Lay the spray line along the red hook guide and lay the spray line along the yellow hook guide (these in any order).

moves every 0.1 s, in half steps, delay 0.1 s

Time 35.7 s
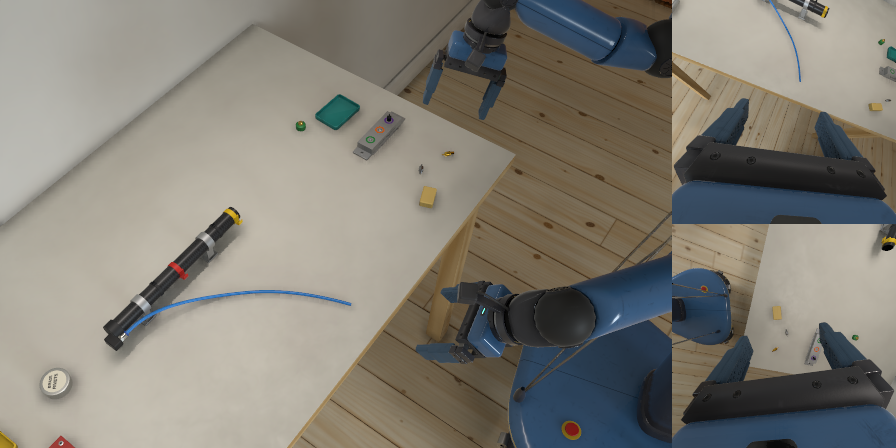C554 R549731481476595482404479516094e637704489 L534747381439571535543493590094e643712392

hold
B501501500
B505505500
B511509500
B517513500
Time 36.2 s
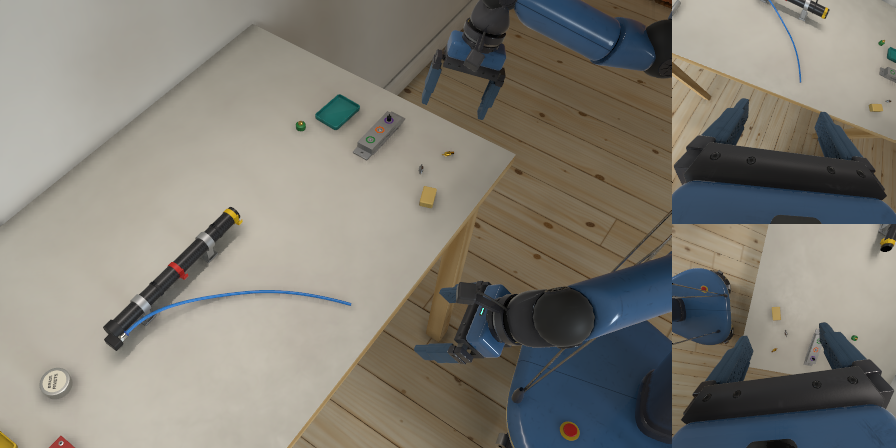C554 R548731481476595482404478516094e636704488 L532746380439571535543494590094e641712391

B521518500
B525522500
B529524500
B532527500
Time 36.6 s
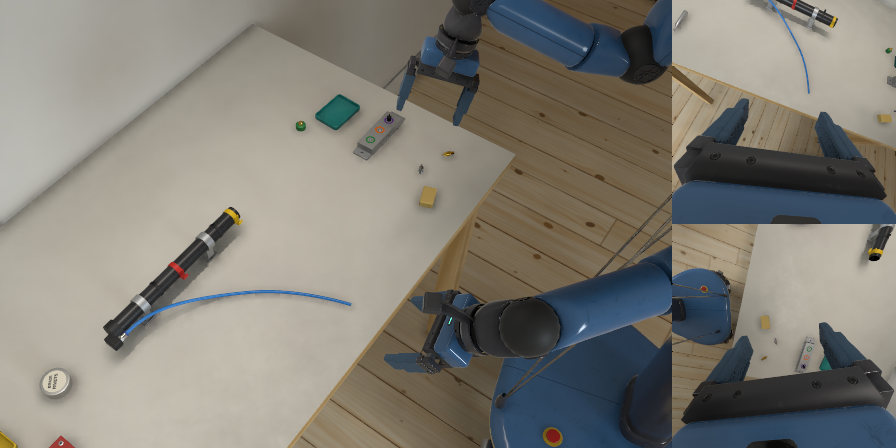C554 R535731476476595482404479516094e625705485 L519747376439571535543494590094e630712388

B534529499
R500500500 L500500500 B536530499
B537531500
B537531500
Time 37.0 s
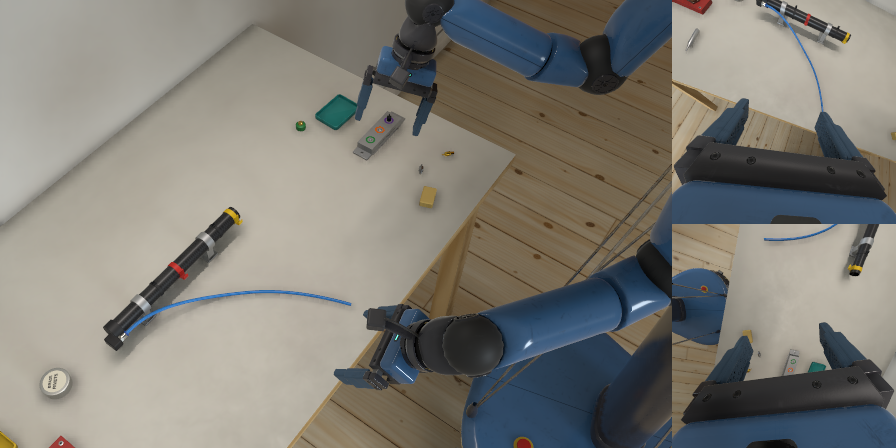C554 R516731470476595482404479516094e606704479 L500747370439571535544494590094e612712382

B536530500
B534529500
B532527500
B529525500
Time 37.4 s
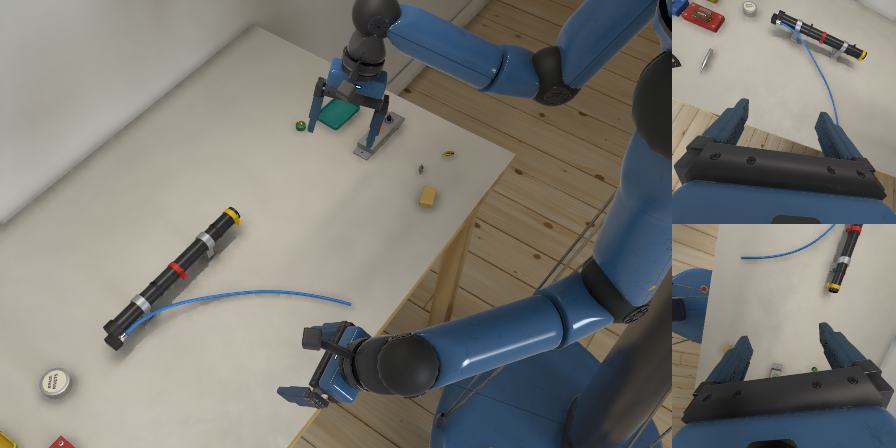C554 R496731464476595482404479516094e587704473 L480747364439571535544493590094e592712375

B525521500
B521518500
B517514500
B511510500
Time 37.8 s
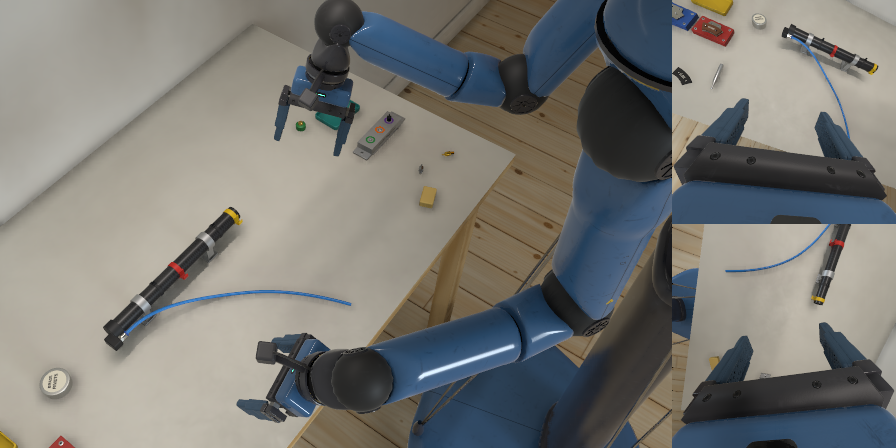C554 R482731460476595482404479516094e572704468 L467747359439571535544493590094e577712371

B506505500
hold
hold
hold
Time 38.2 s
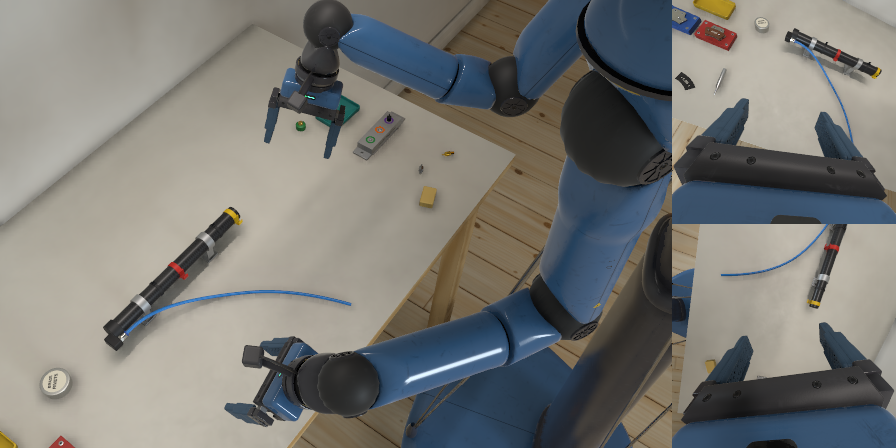C554 R480731459476595482404479516094e568704467 L464747358439571535544493590094e573712369

hold
hold
hold
R506520475507488503460
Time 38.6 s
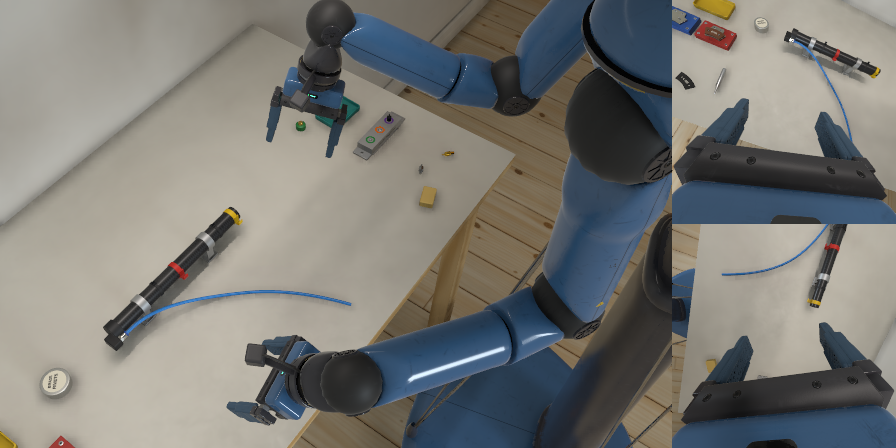C554 R480731459476595482404479516094e568705467 L465747358439571535544493590094e574712369

R515542448512474508460
R521558427518462511460
R523568416523454514500
R523576415525446516500
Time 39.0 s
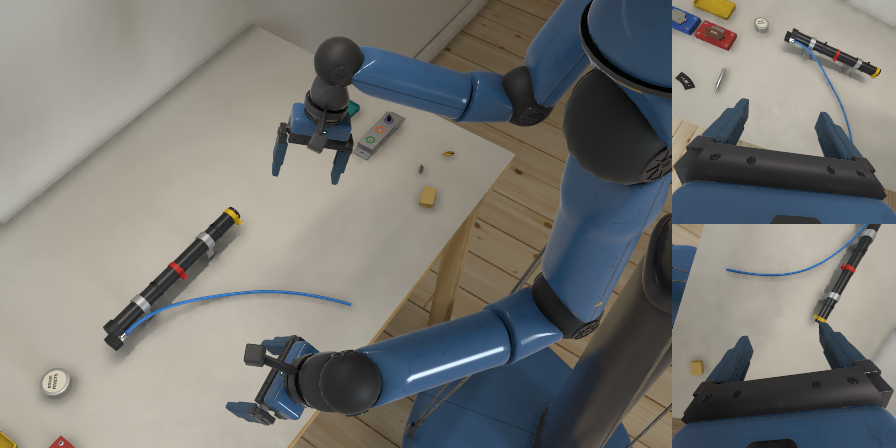C554 R483741447474596487404473492086e574707463 L465747359439571535544494590094e573712369

R520580417527442513460
R514584422531438513473
R511586429535434512500
R508584442537434512500
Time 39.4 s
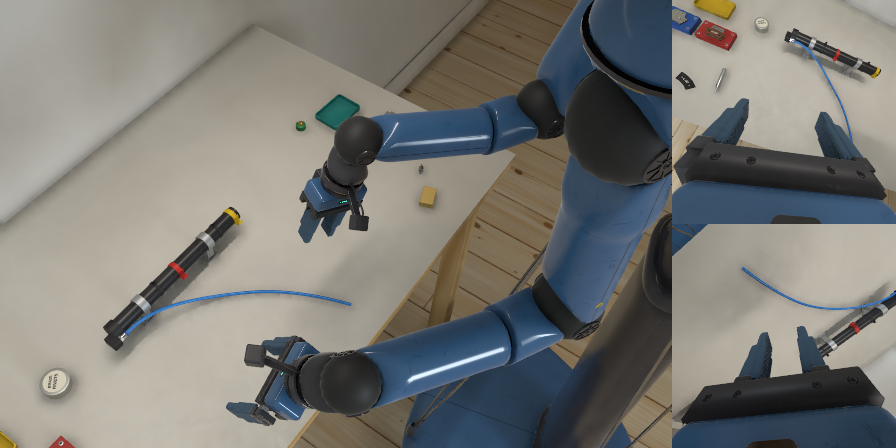C554 R487760429468595495422471444038e581709458 L464747358439571535544493590094e573712369

R504580455538434509500
R501570469536438508500
R496558480533444504500
R492544491527458503500
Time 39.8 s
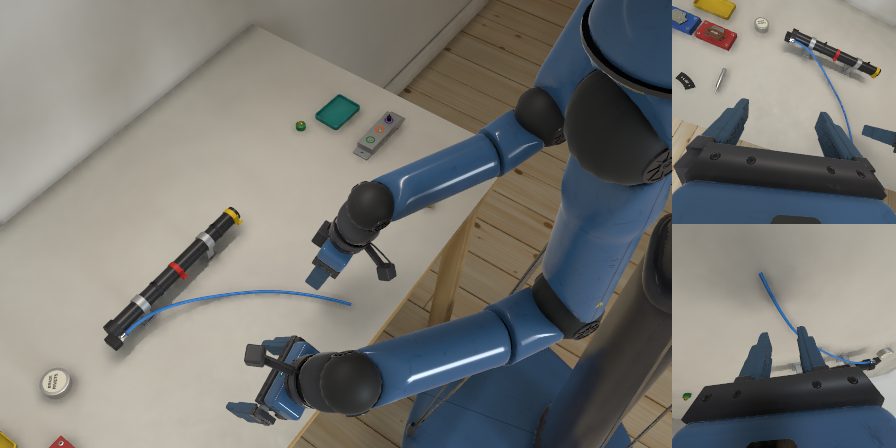C554 R488777420462593505460489409038e580708453 L465747358439571535544493590094e573712369

R494530499518470501500
R498514500508484501500
hold
hold
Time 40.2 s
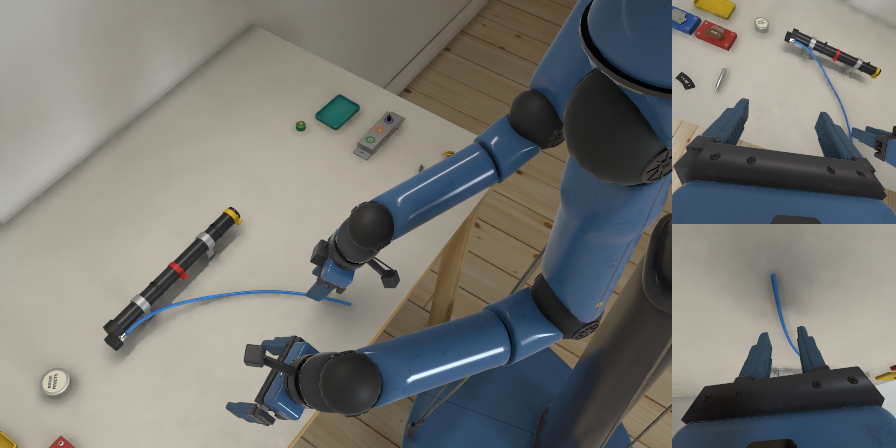C554 R486782419460591509478500402038e577707450 L464747358439571535544493590094e573712369

hold
R494522503
R491544504
R492542503
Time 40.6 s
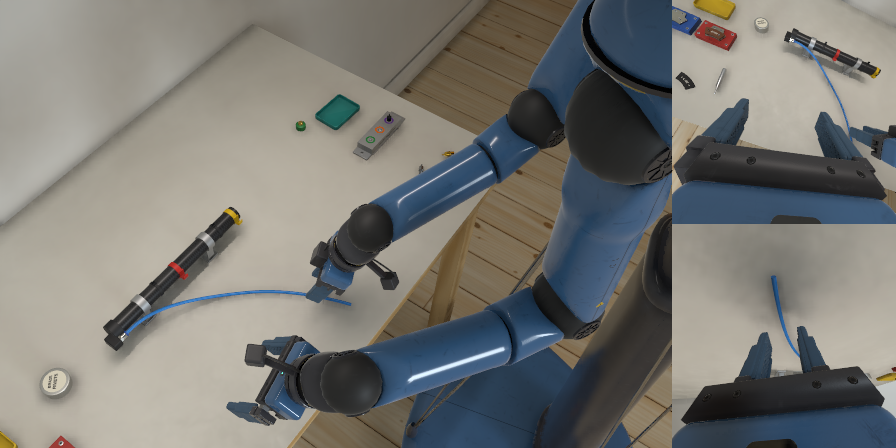C554 R486786420460591509478500402038e577706450 L465747358439571535544493590094e573712369

R494528501
R498518500
R498508500
hold
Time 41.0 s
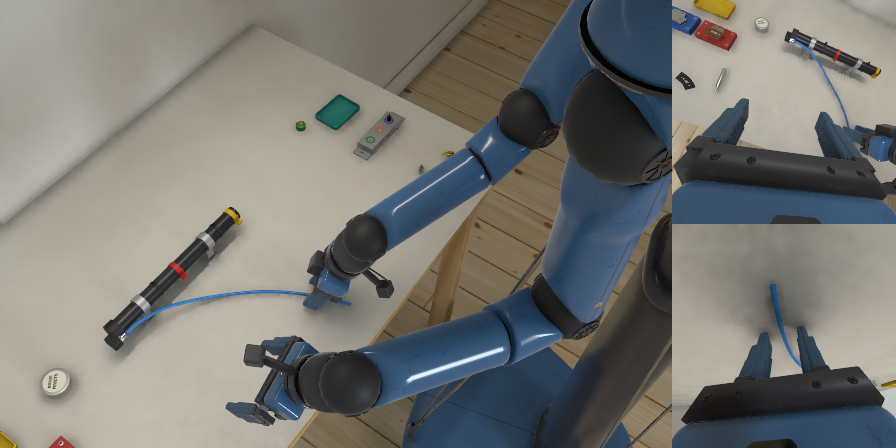C554 R485792420460591509478500402038e573705448 L464747358439571535544493590094e573712369

hold
hold
R500500500500500500463
hold
hold
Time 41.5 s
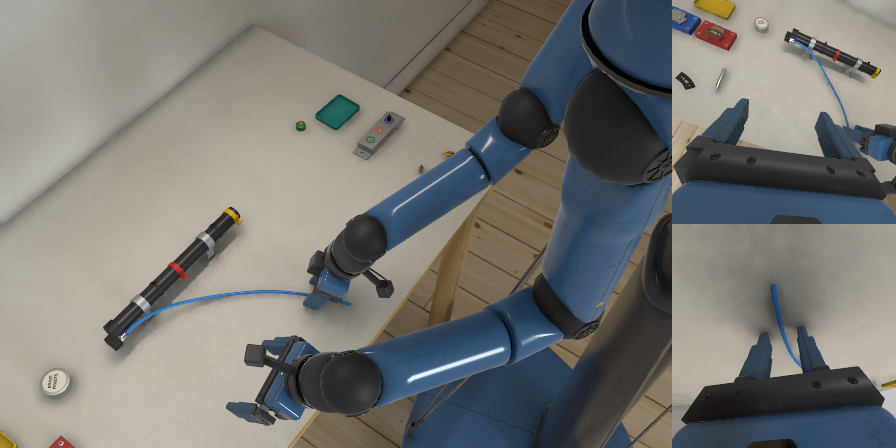C554 R484792420460591509478500402038e572704448 L464747358439571535544493590094e573712369

hold
hold
hold
R500496502
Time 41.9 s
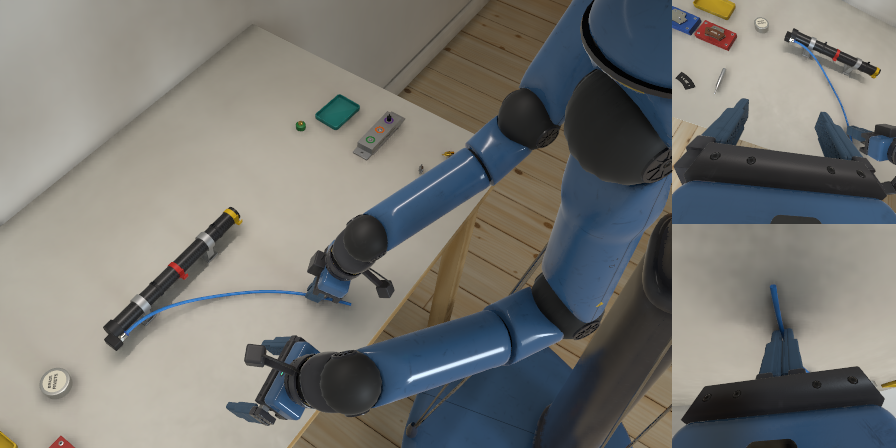C554 R485792420460591509478500402005e572704448 L465747358439571535544493590094e573712369

R503472506502498500500
R504444511502494498500
R498422523504488497500
R492412536508480497500
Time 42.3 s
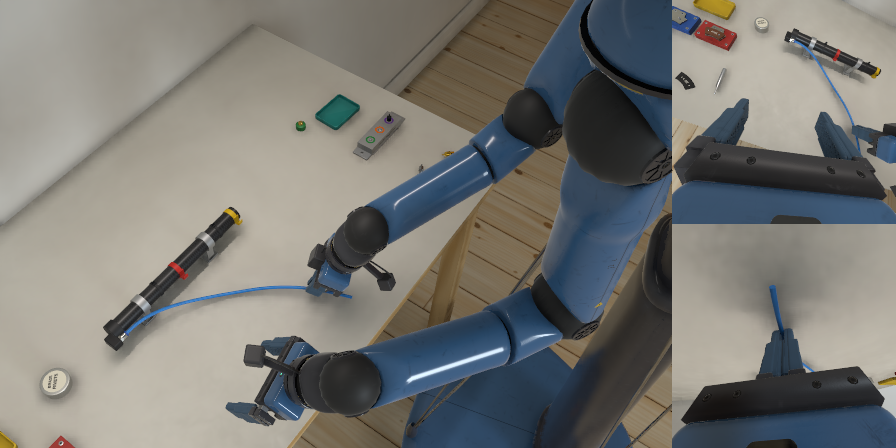C554 R485785421461592509480501402005e576706450 L464747358439571535544493590094e573712369

R485416543509472494500
R478426549511468494500
R474438549511466496500
R472450548511466496500
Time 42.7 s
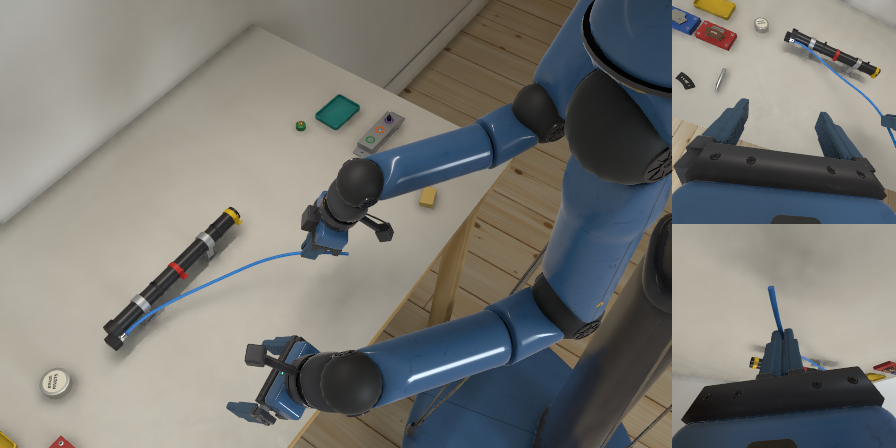C554 R482767430462592507500507400005e579708455 L465747358439571535544493590094e573712369

R472460546512468498500
R472466546512468498500
R469470544512466498500
R467472543512466500500
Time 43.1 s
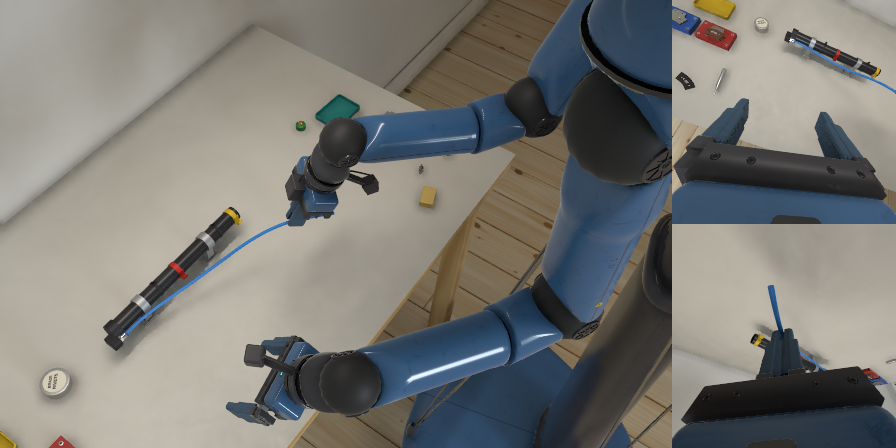C554 R476758440463593505526515405005e575707458 L464747358439571535544493590094e573712369

R467478543513468502500
R467484541513468502500
R467488541513466502500
R466490539513466502500
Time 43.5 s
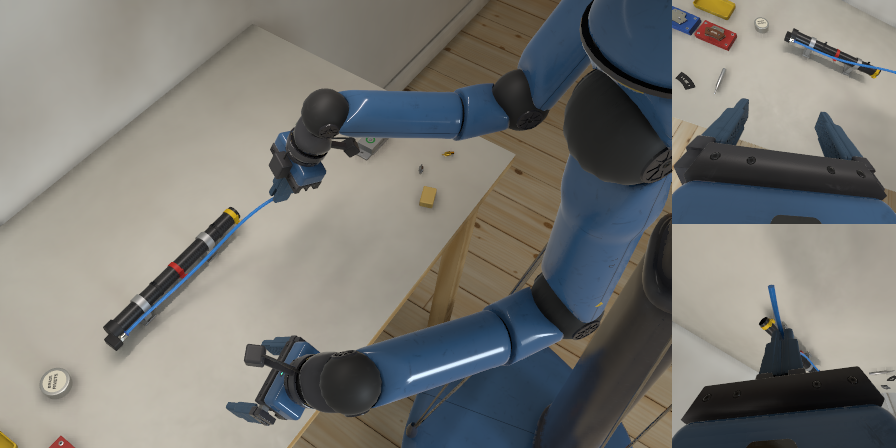C554 R469753450462592504549524416005e570705460 L464747358439571535544493590094e573712369

R466496539513466502500
R466502539511468504500
R468508536509470504500
R474514533509472504500
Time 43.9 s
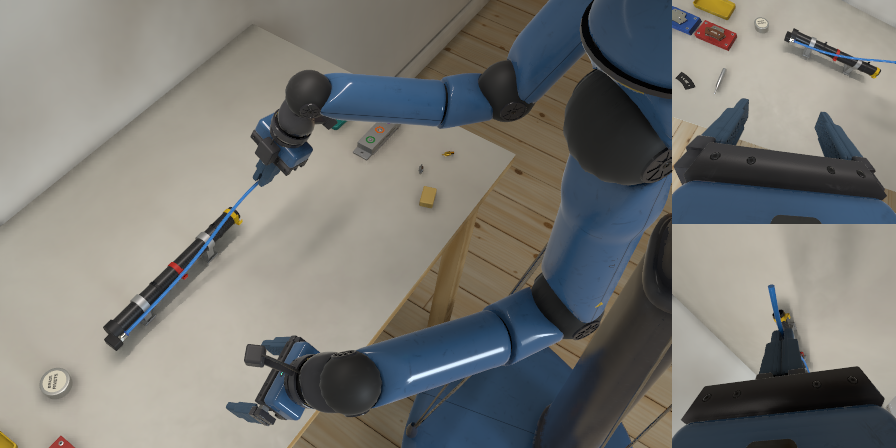C554 R461752458459591502568531434005e565703463 L464747358439571535544493590094e573712369

R481520528507480503500
R490522522505486503500
R496512511
R501504504
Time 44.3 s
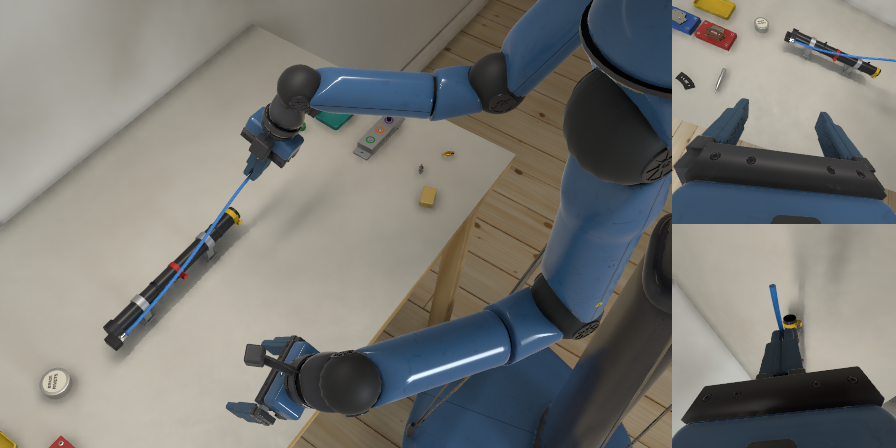C554 R456757465457590499577536448005e562701465 L464747358439571535544493590094e573712369

hold
hold
R505534505
R510570512
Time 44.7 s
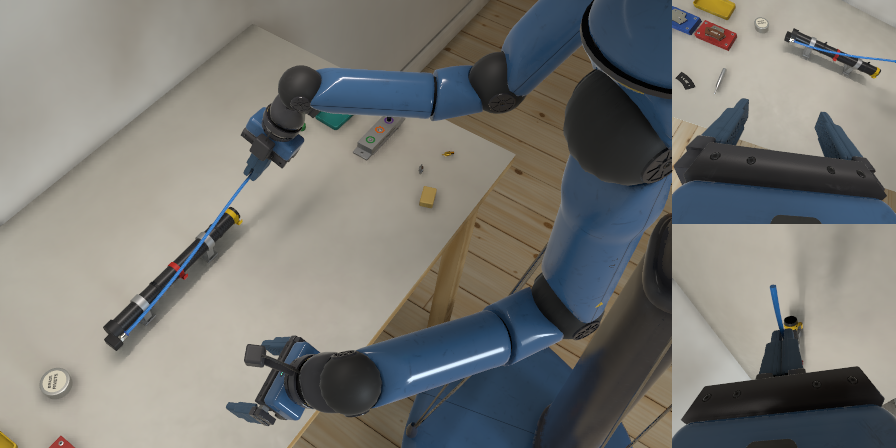C554 R456758465457590499577537449005e562701465 L464747358439571535544493590094e573712369

R510574512
R508560509
R505548505
R503540504
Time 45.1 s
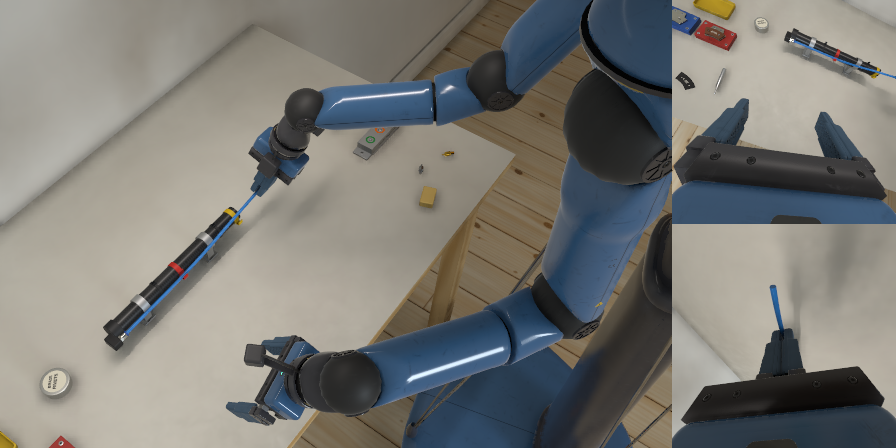C554 R458773467457590499578536448005e561701466 L464747359439571535544493590094e573712369

R502530502
R502522500
R502514500
R500508502
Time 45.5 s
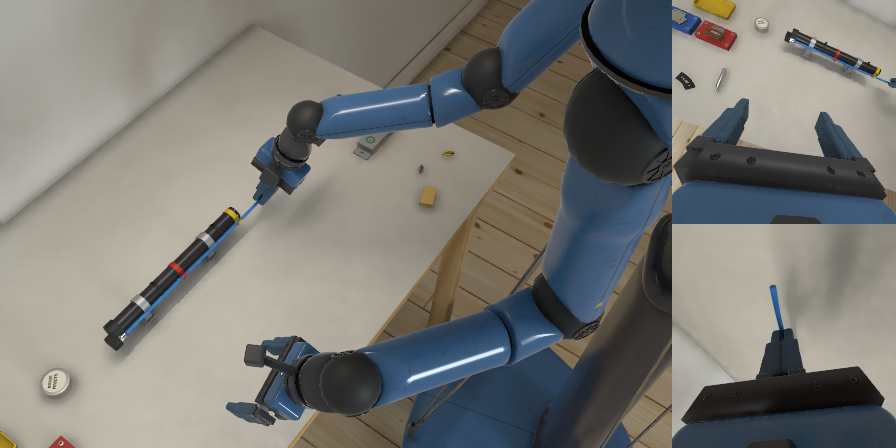C554 R458779468457590499577537448005e559700466 L464747358439571535544493590094e573712369

hold
R500500500
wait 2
R502498500500500500540
R502498500500500500540
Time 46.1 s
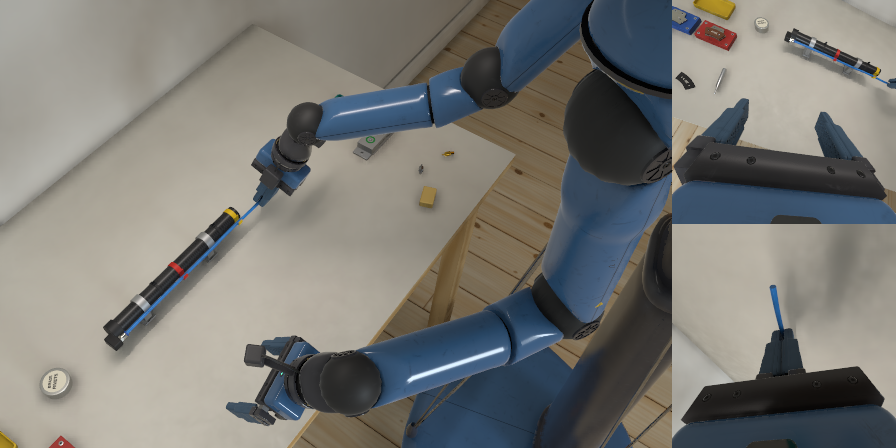C554 R458780468457590499577537448005e559700466 L464747358439571535544493590094e573712369

R500498500500500500540
R500496502500500500540
R500496502500500500540
R502496500500500500540
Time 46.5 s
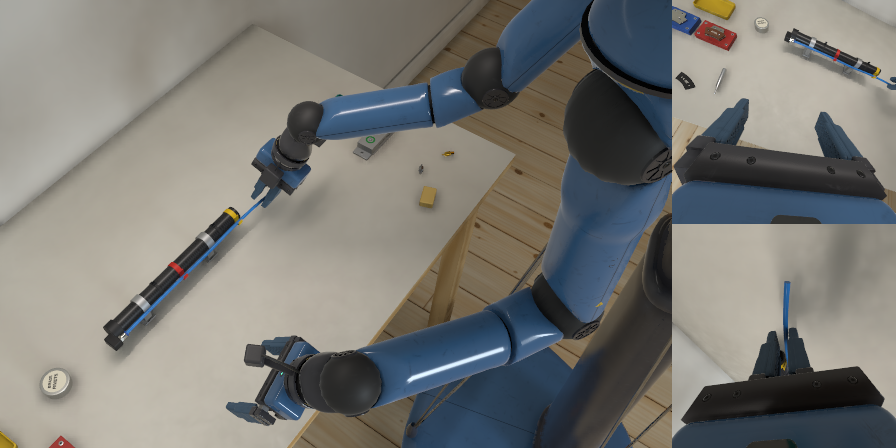C554 R458780468457590499577537448023e559700466 L464747358439571535544493590094e573712369

R504488499500500500540
R506476499500500498540
R510452500500500500535
R516428501
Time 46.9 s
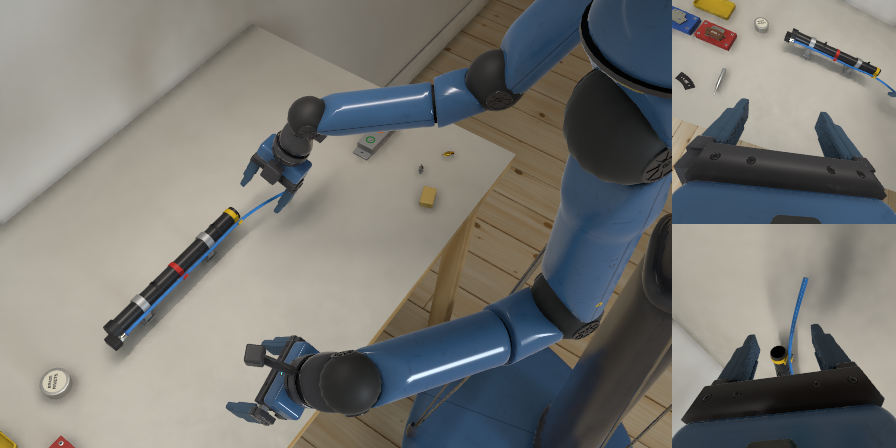C554 R459776468457590499578536448080e561701466 L464747358439571535544493590094e573712369

R520416500
R520414500
R514432501
R510456500
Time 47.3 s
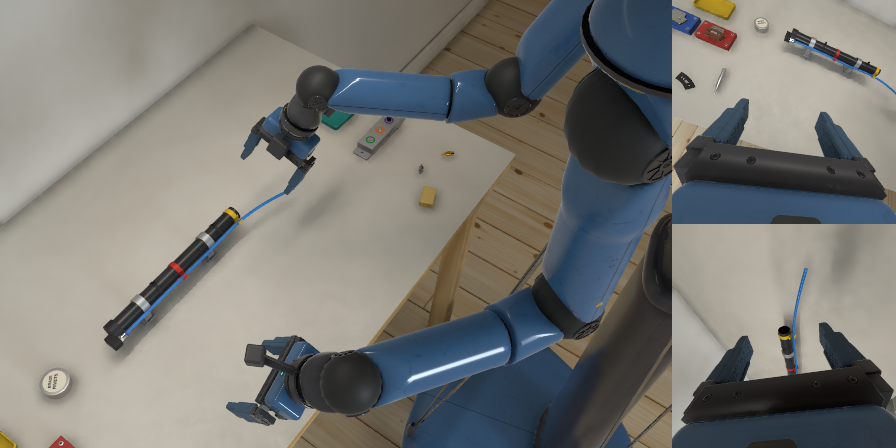C554 R464758468456590499577537448094e569705466 L465747358439571535544493590094e573712369

R504478499
hold
hold
hold
